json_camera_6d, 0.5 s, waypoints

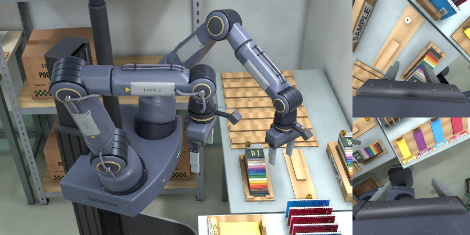R 69 94 1286, 4 79 61, -34 58 -74, 110. L 340 126 1582, 4 79 61, -83 36 -42, 64. Base. Camera 1170, -4 -79 -61
{"right": {"position": [0.069, 0.094, 1.286], "rotation": [0.940, 0.178, -0.290, -0.338, 0.580, -0.741], "gripper": 0.110}, "left": {"position": [0.340, 0.126, 1.582], "rotation": [0.550, 0.490, -0.676, -0.834, 0.360, -0.418], "gripper": 0.064}, "base": [0.000, 0.000, 0.000]}

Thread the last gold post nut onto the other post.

{"right": {"position": [0.069, 0.095, 1.286], "rotation": [0.940, 0.178, -0.290, -0.338, 0.580, -0.741], "gripper": 0.110}, "left": {"position": [0.363, 0.141, 1.561], "rotation": [0.963, 0.136, -0.234, -0.269, 0.593, -0.759], "gripper": 0.064}, "base": [0.000, 0.000, -0.001]}
